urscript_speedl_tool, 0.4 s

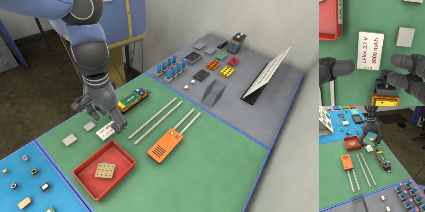R -137 474 341, -1 100 1, -78 -1 62, 47, tips 0 -36 159, 15 34 160, -15 34 160. Camera 1325, 6 75 66, 100 -8 0

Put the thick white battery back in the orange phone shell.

speedl(in_tool([0.016, -0.007, 0.036, 0.00, -0.01, 0.08]), a=5)
rq_move(176)
set_thumb([0.000, 0.000, 0.000])
set_index([0.000, 0.000, 0.000])
set_middle([0.000, 0.000, 0.000])
